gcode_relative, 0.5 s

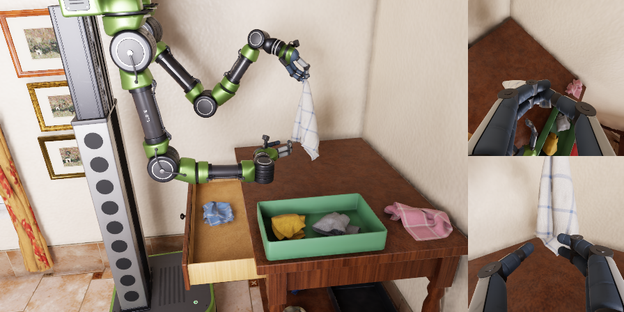R 580 -52 957, 77 64 3, 64 -77 8, 36, tips 0 -27 145, 12 26 146, -12 26 146. L 693 17 1204, 64 -6 -77, 37 -84 38, 0, tips 0 -1 139, 12 -1 142, -12 -8 145. Base. Camera 212 -1309 1542, 12 89 -43, 99 -16 -5

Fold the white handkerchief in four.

T1 G91 G1 X10.9 Y6.4 Z-3.4 A-9.7 B-15.4 C-1.0 S36.5
